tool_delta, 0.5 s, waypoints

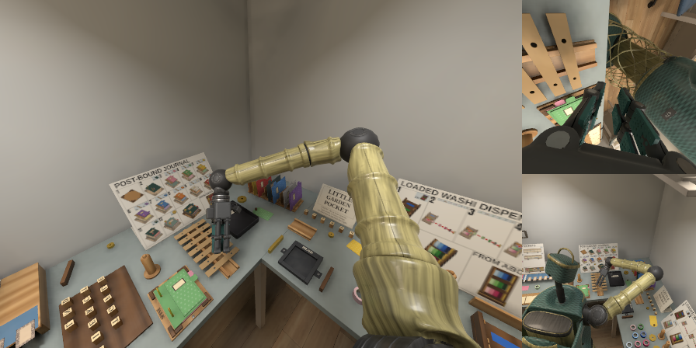R -137 509 389, 5 70 -71, 44 -66 -62, 24. Base. Head -29 30. Camera 634, 0 50 87, 100 0 0

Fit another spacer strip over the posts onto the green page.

R513466509568542463500 B500500500
